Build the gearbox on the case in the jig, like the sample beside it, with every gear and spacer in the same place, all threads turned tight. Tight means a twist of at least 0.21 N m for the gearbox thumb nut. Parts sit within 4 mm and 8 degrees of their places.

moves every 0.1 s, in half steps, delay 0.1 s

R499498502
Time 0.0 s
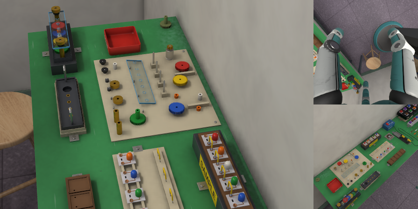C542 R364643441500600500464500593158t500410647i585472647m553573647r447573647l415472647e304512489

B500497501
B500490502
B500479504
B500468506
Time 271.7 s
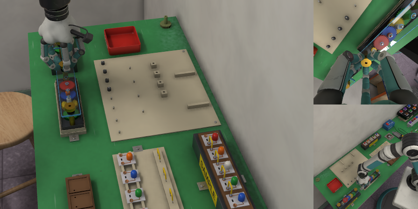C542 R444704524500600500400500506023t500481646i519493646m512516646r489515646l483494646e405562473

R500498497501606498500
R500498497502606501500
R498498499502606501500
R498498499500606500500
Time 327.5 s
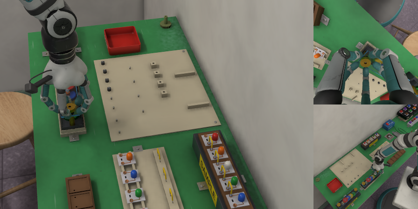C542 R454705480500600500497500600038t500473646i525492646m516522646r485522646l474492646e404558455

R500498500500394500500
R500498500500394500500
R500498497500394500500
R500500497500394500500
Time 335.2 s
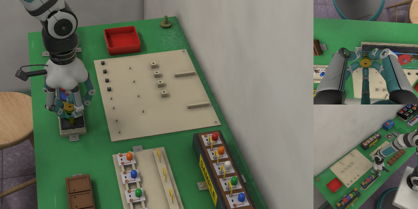C542 R454706480500600500545500589037t500473646i525492646m516521647r485521646l476492646e404558455

R500498497501394498500
R500498497501394498500
R498498499500392500500
R498500499500392500500
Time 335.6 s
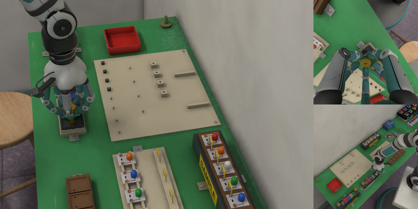C542 R454706480500600501477499597037t500473646i525492646m516521647r485521646l476492646e404558455

R501500498500394500500
R500498497500394500500
R498498499500394500500
R498498499501396498500
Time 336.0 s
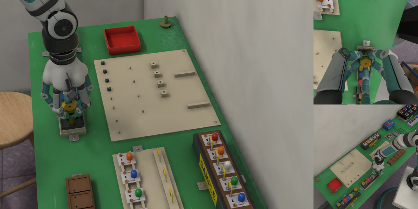C542 R454706480500600500414500551037t500473646i525492646m516521647r485521646l476492646e404558455

R501500498501412498500
R500500497500432500500
R500498497500462500500
hold
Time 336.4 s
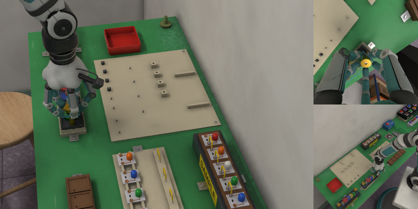C542 R454706480500600500401500488037t500473646i525492646m516521647r485521646l476492646e404558455

R498498499500498500500
R498500499
Rt500501500i499500500m499499500r501500500
R501500498500502500500t500505500i496501500m497496500r503497500l503501500
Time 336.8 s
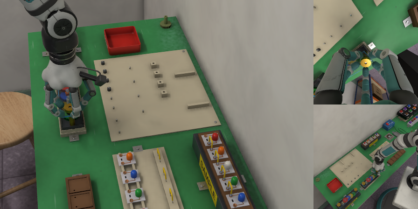C542 R454706480500600500402500482037t500473646i525492646m516521647r485521646l476492646e404558455

hold
R498498499501502498500t500505500i496502500m497496500r502497500l504501500
Rt500505500i496502500m497496500r502496500l504501500
R500498497500502500500t500505500i496502500m497496500r502497500
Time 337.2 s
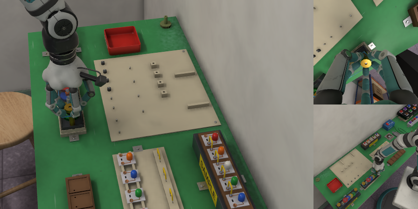C542 R454706480500600500401500483028t500478646i521493646m513518647r487518646l478493646e404558455

R500500497500506500500t500499500i501500500m499499499r503496500l504501500
R498500499500526500500t500499499m500500499r500501500l504502500
R498500499500550500500t500505498i495502498m496495497r503496498l503501499
R500500497500576500500t500513494i484505492m490487492r508488492l512504493
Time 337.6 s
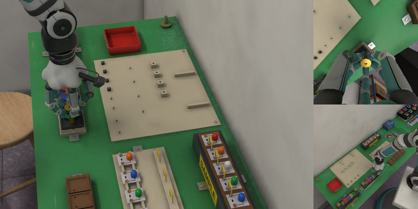C542 R454706480500600500400500492026t500479647i521493647m513517647r488517647l481494647e404558455

R500500497500594500500t500516492i479507489m486482488r511483489l517504489
R500498497502600501500t500516492i480506489m486482488r511483489l518504489
R498498499502600501500t500517491i478507487m485480486r513482487l520505488
R498498499500602500500t500519490i476507485m484479484r515481485l522506486
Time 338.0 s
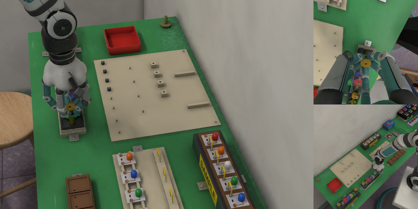C542 R454706480500600500415500553022t500481646i518495646m511515646r488515646l482494646e404558455

R500498497500602500500t500520489i475507484m484478483r516481484l523507485
R501498498500602500500
R500498500500602500500
R500498500500600500500
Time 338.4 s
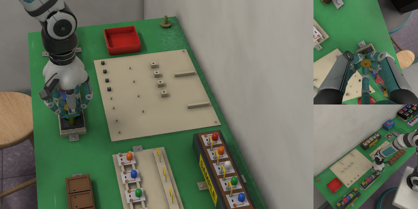C542 R454706480500600500476500597021t500481647i518495646m511515647r489515646l483495646e404558455

R500498497500600500500
R500498497500602500500
R498498499501602498500
R498498499501602498500i474506484m483478483l523505485
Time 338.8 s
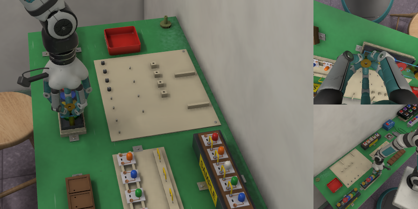C542 R454706480500600500549500587021t500481647i518495646m511515647r489515646l483495646e404558455

R501498498502602501500
R501498498502602501500
R501498498500602500500t500517490i477505486m485481485r515484487l520504487
R498498499500602500500t500514492i481504489m487485489r512487490l516503490
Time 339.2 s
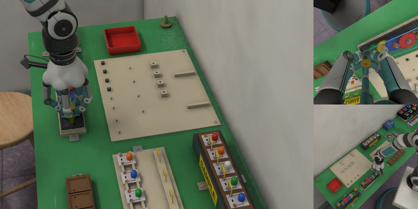C542 R454706480500600500596500529021t500481647i518494646m511515647r489515646l483494646e404558455

R498498499500600500500
R498498499500592500500t500515492
R501498498500580500500i482507490r510486491l517500491
R501498498500568500500t500516491i482510488m482487488r509483489l520498489
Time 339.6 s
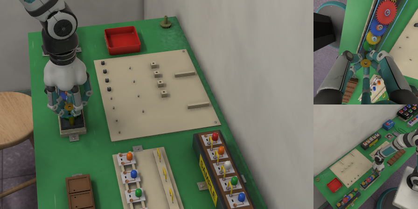C542 R454706480500600500591500458022t500481647i517491646m514513647r491516646l482497645e404558455

R500498497500558500500t500518490i480512487m480485487r509481488l523497488
R498498499500548500500t500520488i478513484m478484484r510478485l525497485
R498498499500538500500m478483483r511477485l526497484
R500498497500522500500i478514484m477484483l527497484
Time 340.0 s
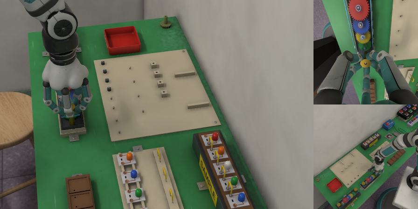C542 R454706480500600500564500423021t500481647i516491646m513513646r491516646l481497645e404558455

Rl527496484
hold
Ri478515484m477485483r510477484l527495484
hold
